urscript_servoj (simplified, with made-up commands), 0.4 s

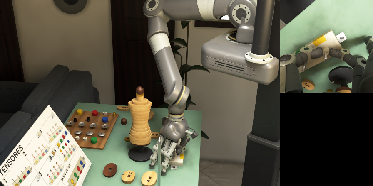R joints 0 93 39 130 -149 66 43, 205 230 27, 0 0 -100, 11 99 0, 12, tips 0 -20 157, 30 100 173, 0 16 160, -30 100 173. Torso joints 972. Base. Camera -520 1336 981, 56 -69 -45, -78 -63 -1
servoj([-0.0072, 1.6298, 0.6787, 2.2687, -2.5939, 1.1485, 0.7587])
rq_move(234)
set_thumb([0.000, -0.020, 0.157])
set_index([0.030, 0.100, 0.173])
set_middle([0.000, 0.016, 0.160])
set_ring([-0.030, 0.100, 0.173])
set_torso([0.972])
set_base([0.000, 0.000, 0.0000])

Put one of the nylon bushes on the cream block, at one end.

rq_move(233)
set_thumb([0.000, -0.021, 0.157])
set_middle([0.000, 0.018, 0.160])
